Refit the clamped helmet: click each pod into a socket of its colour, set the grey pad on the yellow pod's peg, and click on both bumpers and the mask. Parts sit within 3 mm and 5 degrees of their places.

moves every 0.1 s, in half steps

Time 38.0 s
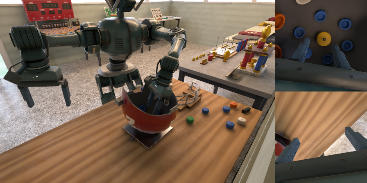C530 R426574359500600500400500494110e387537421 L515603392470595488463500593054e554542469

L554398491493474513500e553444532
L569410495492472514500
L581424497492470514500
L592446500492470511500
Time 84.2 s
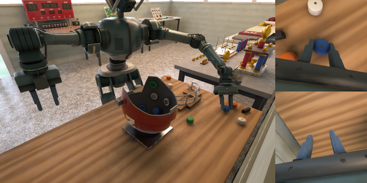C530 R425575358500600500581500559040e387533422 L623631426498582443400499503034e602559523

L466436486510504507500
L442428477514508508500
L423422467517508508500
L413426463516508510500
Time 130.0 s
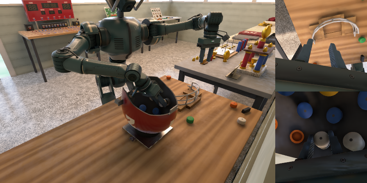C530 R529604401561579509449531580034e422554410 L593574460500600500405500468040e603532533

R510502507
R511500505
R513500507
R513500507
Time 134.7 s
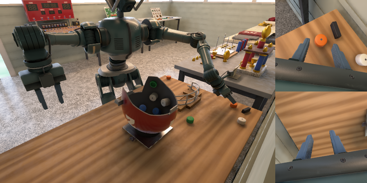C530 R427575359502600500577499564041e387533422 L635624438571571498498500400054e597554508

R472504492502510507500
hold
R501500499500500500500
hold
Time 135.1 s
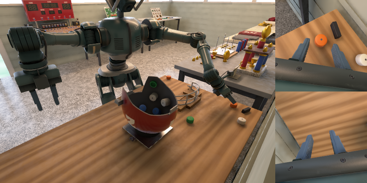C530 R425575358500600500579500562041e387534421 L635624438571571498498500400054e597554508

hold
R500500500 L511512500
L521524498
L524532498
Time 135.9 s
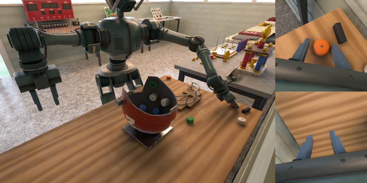C530 R425575358500600500578500562041e387534421 L642633438571571499498500400054e595560505

hold
hold
L500500500
L500500500500500500460
L500500500500500500460
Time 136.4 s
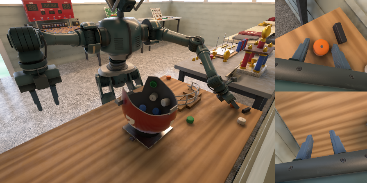C530 R425575358500600500579500562041e387534421 L643633438571571498498500400053e594560505

L500500500500500500460
L500500500500500500460
hold
hold
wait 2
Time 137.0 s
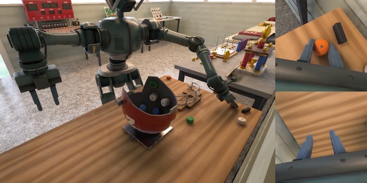C530 R425575358500600500579500562041e387534421 L643633438571571498498500400034e594560505

L499482499504504499500
L493462496511512497500e506472503
L476446485524530493500e506460500
L454438472538546487500e501456499
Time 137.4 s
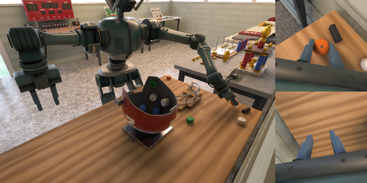C530 R425575358500600500579500562041e387534421 L640626436572569497486510401034e595555505

L434434462544556484500e497456489
Re500490503 L421434455544556484500e490452479
L414436451542554482500
L410438449539552482500
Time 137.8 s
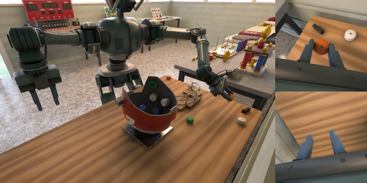C530 R425575358500600500578500562041e387532422 L624611427577562486452543424034e593545501

L406442448538550484500
L404444449535550484500
L403446451535550484500e467454465
L403448451534548485500e461454462
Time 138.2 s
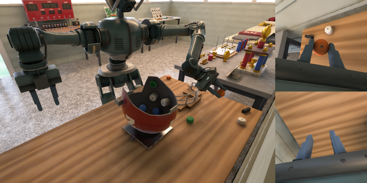C530 R425575358500600500579500562041e387532422 L603599416577558473436567462034e587535494

L400450451532548484500
L402454452532548484500
L397452451534550482500
L394454451532550481500
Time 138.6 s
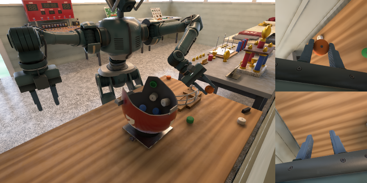C530 R425575358500600500579500562041e387532422 L581588405572557460439579505034e577527486

L394458451532550481500
L393464452534552480500
L393470452532554478500e443474473
L389476454535558478500e440478473
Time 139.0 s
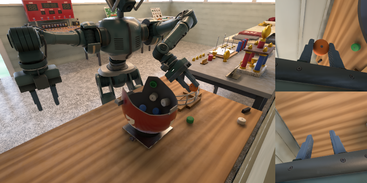C530 R425575358500600500579500562041e387532422 L557580394562558448463581546034e565521479

L396490458535558478500e446488475
L406508462532556478500
L417526465532556478500
L429546470532554478500
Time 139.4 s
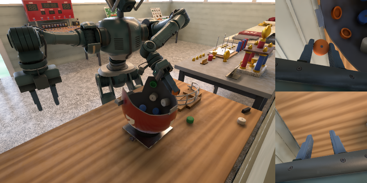C530 R425575358500600500579500562041e387532422 L536581385548564440501568574034e554521473

L443566476532556475500
L457576478532558475500
L473578482529558475500
L486572489524554478500
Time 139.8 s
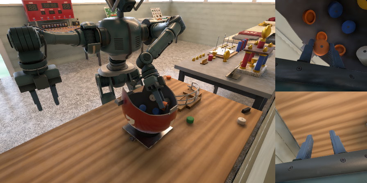C530 R425575358500600500579500562041e387532422 L526597381534572439545544577034e549529469

L493552493518542481500
L499530496513530487500
L497512497506516494500
hold
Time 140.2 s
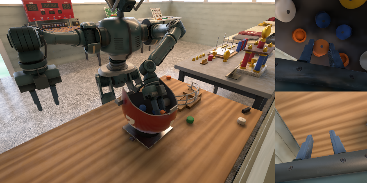C530 R425575358500600500579500562041e387532422 L525605379527575439567531568034e550533469

hold
L510502493
L518504484500498500500
L517504486
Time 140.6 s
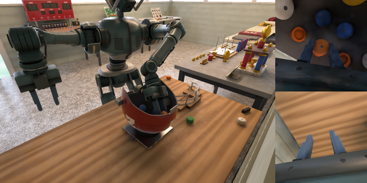C530 R425575358500600500579500562041e387532422 L527606378527575439566531568034e550534468

L510500490
L508500491
L508502491
L508502491
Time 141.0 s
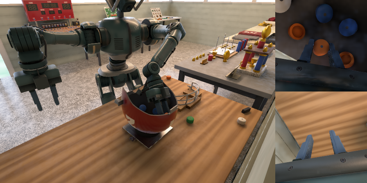C530 R425575358500600500579500562041e387532422 L529606376527575439566531568034e550535468

L511500488
L511502488
L517502483
L522502480
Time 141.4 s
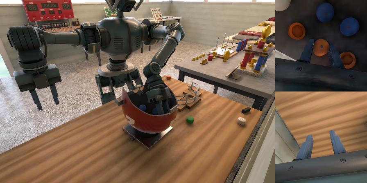C530 R425574358500600500579500562041e387532422 L529606375527576440566531568034e549537468

L526502476
L528504474
hold
hold
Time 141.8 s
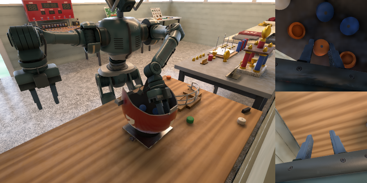C530 R425574359500600500579500562041e387532422 L529606375526576441566531568034e550537468

L521502481
L514502488
L506500494
L500500500
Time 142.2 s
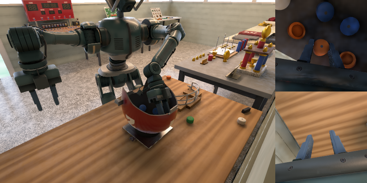C530 R425575358500600500579500562041e387532422 L529606375527575440566531569034e550536468

L499500501
hold
hold
L499500501499502499510
L500500503500500500506
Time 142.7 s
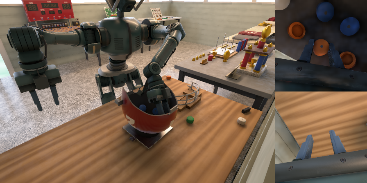C530 R425575358500600500579500562041e387532422 L529606375527575440566531568035e550536468

L500498503500500500500
L500498500
hold
hold
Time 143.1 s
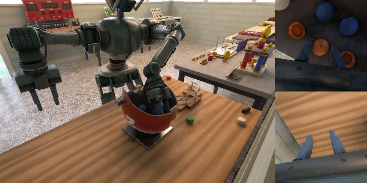C530 R425575358500600500579500562041e387532422 L529606375527575440566531568040e550536468

L485498513500500500514
L472490529501500499500
L479460530504496496500
L493430527508492494500
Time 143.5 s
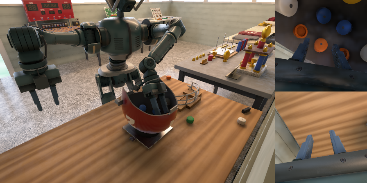C530 R425575358500600500579500562041e387532422 L525600380530575442565528570054e550531469

L515410522510490493500e497438517
L539404521507490493500
L565422522507492493500
L589452523508492494500
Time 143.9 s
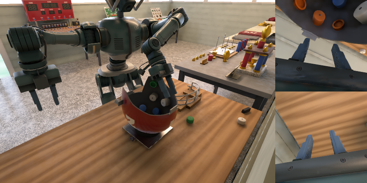C530 R425575358500600500579500562041e387532422 L536582385538577449562520576054e553519474

L605486524507492496500
L615510525506492494500
L618526528506494494500
L614536529504494493500
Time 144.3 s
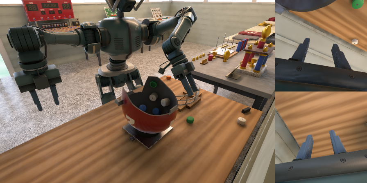C530 R425575358500600500579500562041e387532422 L561584391543577454558515580054e566518481

L612546531504494493500
L611550529503494491500
L609554531501494490500e551538527
L607558531501494490500e554552530
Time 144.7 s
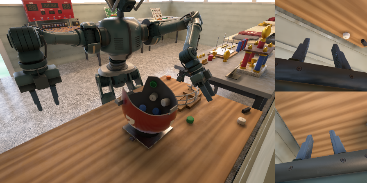C530 R425575358500600500579500562041e387532422 L582594397550576457556510582054e577524487

L607560531501494490500e549556527
L605562529501496487500e539550526
L601564528501496487500e534560525
L601566525500496489500
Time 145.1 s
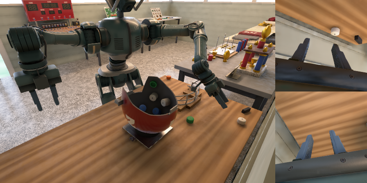C530 R425575358500600500579500562041e387532422 L608610404558571460553504585054e587537493

L598566520498496487500
L588564513498498487500
Re499500501 L565554505498498490500e501556501
L542538499498500493500e499546499
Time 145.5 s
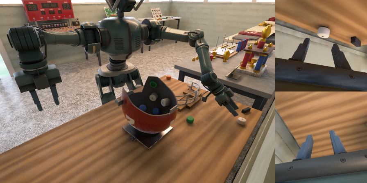C530 R425575358500600500579500562041e387532422 L625623407564566460552501585054e589549494

L521520498499500496500e497524497
hold
hold
hold
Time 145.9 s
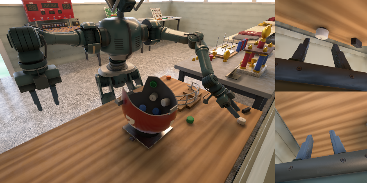C530 R425575358500600500579500562041e387532422 L627624406565565460552500585054e588552494

L510510493
L520520486500498497500
L522528483
L522528485
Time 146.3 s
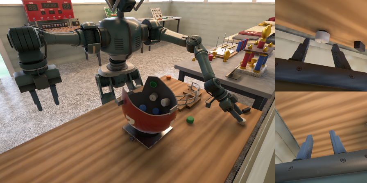C530 R425575358500600500579500562041e387532422 L631629403566564461551500586054e585556491

L520526488
L515522490
L508512494
hold
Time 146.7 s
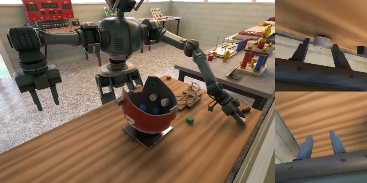C530 R425575358500600500579500562041e387532422 L634633402566564461551500586054e581562488

hold
L500500500500500500460
L500500500500500500460
L500500500500500500460
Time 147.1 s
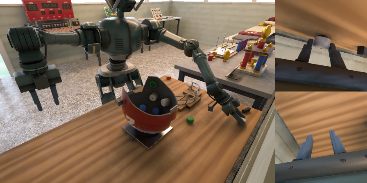C530 R425575358500600500579500562041e387532422 L634633402566564461552500586035e581562488

L500500500500500500461
hold
hold
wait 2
L494478500499498504500
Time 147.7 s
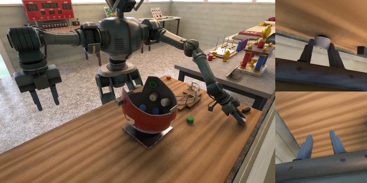C530 R425575358500600500579500562041e387532422 L633632402566564461551500586033e581562488

L484452499497494511500
L459432494496488521500
L429424487495484531500
L409422485494484535500
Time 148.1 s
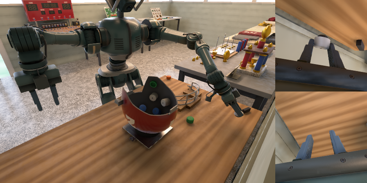C530 R425575358500600500579500562041e387532422 L622617400557574464542512590033e585551490

L399426483494484535500
L394432483495484534500
L391434483495486531500
L389436485496488530500
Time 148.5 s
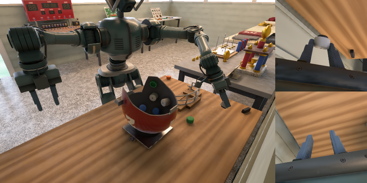C530 R425575358500600500579500562041e387532422 L599602396542584466527524593033e584542489

L388440484496488530500
L385442484498488531500
L384444485498490531500
L384446485495490531500
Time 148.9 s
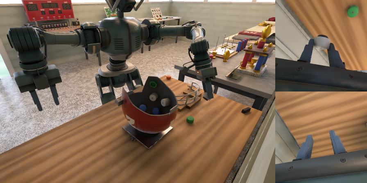C530 R425575358500600500579500562041e387532422 L573589393524591467512531594033e579536485

L381454485496488533500
L380462486499488533500
L375470488499488533500
L375486491499490533500e467496477
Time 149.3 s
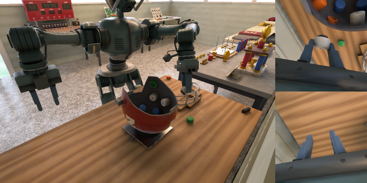C530 R425575358500600500579500562041e387532422 L546581390504594467495534594033e572533480

L378504494501490534500
L381528496502490535500
L384548499502490535500
L390560502502490535500
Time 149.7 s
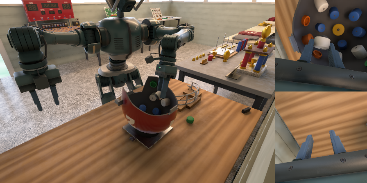C530 R425575358500600500579500562041e387532422 L520589390482593468479529593033e566538475

L400564503501490534500
L407566504499490535500
L414562503496492535500
L429548501495492531500
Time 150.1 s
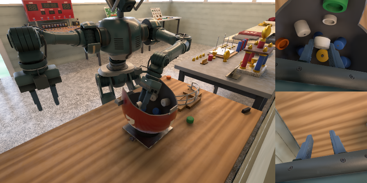C530 R425575358500600500579500562041e387532422 L500602391461585465466522591033e563551473

L449530498495494526500
L474514498497496514500
hold
hold
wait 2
